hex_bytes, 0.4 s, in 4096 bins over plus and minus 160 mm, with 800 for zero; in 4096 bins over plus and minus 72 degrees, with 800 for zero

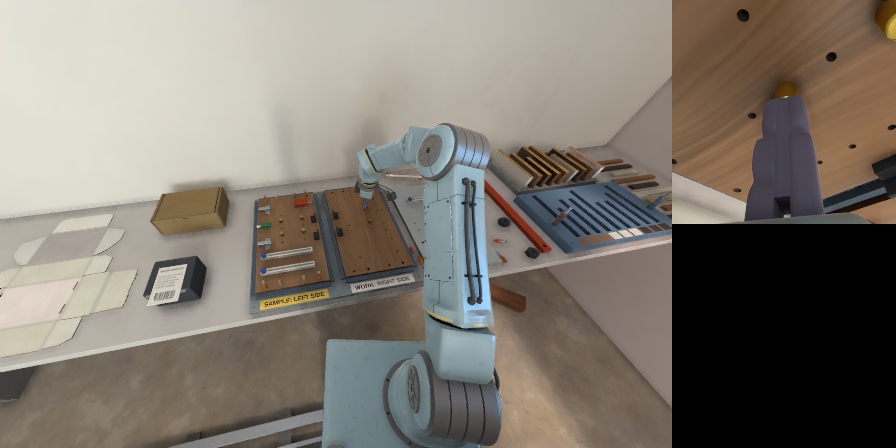R 111 617 629, 0 100 0, -33 0 -94, 0. Base. Head 2 49. Camera 657, 0 76 65, 100 0 0

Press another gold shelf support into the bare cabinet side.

7ED7F271A80A7F880EFF2800800800800800
